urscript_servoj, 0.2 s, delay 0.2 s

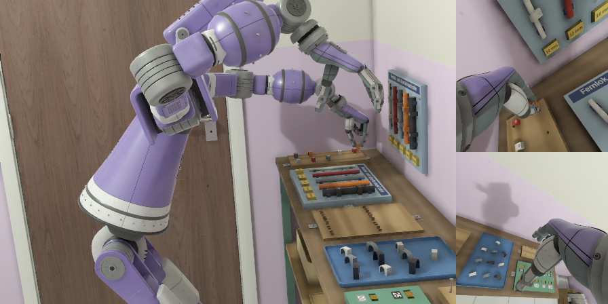R joints 41 112 9 110 96 -76 39, 423 -414 360, 0 0 -100, 96 -29 0, 96, tips 15 -12 123, 21 106 124, 4 106 125, -13 107 122. L joints 99 60 -82 63 84 -45 3, 626 452 56, 0 0 -100, -100 1 0, 1, tips 15 -34 124, 17 -57 126, 6 -44 69, -10 -41 61. Torso joints 443. Base. Camera 154 -1756 626, 1 97 -25, 100 -3 -8
servoj([0.7117, 1.9519, 0.1587, 1.9197, 1.6837, -1.3336, 0.6878]) # right
rq_move(0) # right
set_thumb([0.015, -0.012, 0.123]) # right
set_index([0.021, 0.106, 0.124]) # right
set_middle([0.004, 0.106, 0.125]) # right
set_ring([-0.013, 0.107, 0.122]) # right
servoj([1.7254, 1.0511, -1.4235, 1.0938, 1.4646, -0.7803, 0.0457]) # left
rq_move(252) # left
set_thumb([0.015, -0.034, 0.124]) # left
set_index([0.017, -0.057, 0.126]) # left
set_middle([0.006, -0.044, 0.069]) # left
set_ring([-0.010, -0.041, 0.061]) # left
set_torso([0.443])
set_base([0.000, 0.000, 0.0000])

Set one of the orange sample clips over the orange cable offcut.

servoj([0.7120, 1.9508, 0.1575, 1.9204, 1.6827, -1.3334, 0.6880]) # right
servoj([1.7371, 1.1024, -1.4478, 1.4624, 1.1875, -0.8518, 0.4724]) # left
rq_move(255) # left
set_thumb([0.016, -0.043, 0.122]) # left
set_index([0.018, -0.048, 0.123]) # left
set_middle([0.006, -0.044, 0.066]) # left
set_ring([-0.010, -0.041, 0.059]) # left
